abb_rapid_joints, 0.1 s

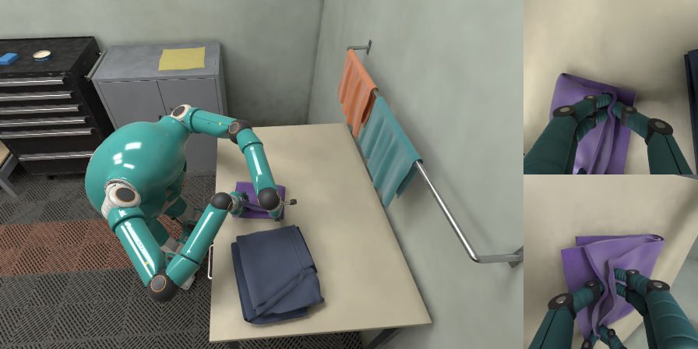R joints 93 61 -46 123 89 -67 -26, 452 0 836, 8 62 -78, -31 76 57, 4, tips 0 -11 145, 12 10 146, -12 9 146. L joints 142 17 -108 52 -72 100 -14, 587 17 835, 2 49 -87, 33 -83 -45, 0, tips 0 10 144, 12 -8 145, -12 -8 145. Torso joints 303. Base. Camera 741 -662 1802, -21 64 -74, 95 31 0
T_ROB_R: MoveAbsJ [93.4,60.6,-46.5,123.4,88.6,-67.2,-26.0], vmax, fine, tool0;
T_ROB_R: g_MoveTo 3.8;
T_ROB_R: Set_thumb [0.0,-11.3,144.9];
T_ROB_R: Set_index [11.5,10.1,146.4];
T_ROB_R: Set_middle [-11.5,9.2,146.5];
T_ROB_L: MoveAbsJ [141.7,17.4,-108.4,52.0,-72.0,100.4,-13.9], vmax, fine, tool0;
T_ROB_L: g_MoveTo 0.5;
T_ROB_L: Set_thumb [0.0,9.6,144.0];
T_ROB_L: Set_index [11.5,-7.7,145.4];
T_ROB_L: Set_middle [-11.5,-8.1,145.3];
Set_torso [302.5];
Set_base [0.0,0.0,0.0];

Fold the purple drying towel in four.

T_ROB_R: MoveAbsJ [99.5,58.5,-50.0,123.7,85.5,-74.4,-22.3], vmax, fine, tool0;
T_ROB_R: g_MoveTo 20.7;
T_ROB_R: Set_thumb [0.0,-19.5,145.0];
T_ROB_R: Set_index [11.5,18.7,146.1];
T_ROB_R: Set_middle [-11.5,18.8,146.1];
T_ROB_L: MoveAbsJ [142.7,22.2,-106.6,59.2,-72.0,95.1,-9.9], vmax, fine, tool0;
T_ROB_L: g_MoveTo 20.9;
T_ROB_L: Set_thumb [0.0,19.0,145.6];
T_ROB_L: Set_index [11.5,-17.8,147.0];
T_ROB_L: Set_middle [-11.5,-18.7,146.8];
Set_base [-0.1,-0.1,0.0];
